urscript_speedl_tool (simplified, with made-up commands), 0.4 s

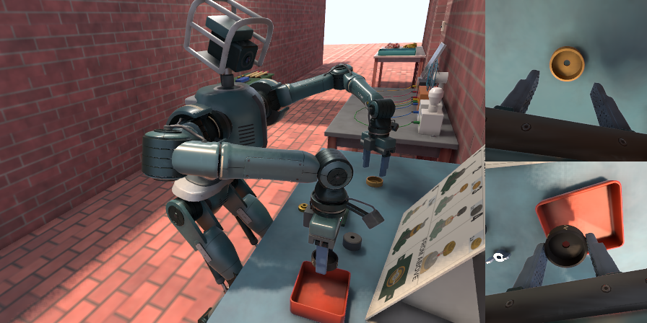R 148 456 500, 0 100 1, -44 0 -90, 52. L 429 478 950, 0 100 -1, 34 -1 -94, 70. Base. Camera 544, -2 41 91, 100 5 0

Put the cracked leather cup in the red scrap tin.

right: speedl(in_tool([0.005, 0.051, 0.021, 0.00, 0.00, 0.00]), a=5)
right: rq_move(139)
left: speedl(in_tool([0.000, 0.000, 0.000, 0.00, 0.00, 0.00]), a=5)
left: rq_move(93)
set_base([0.000, 0.000, 0.000])
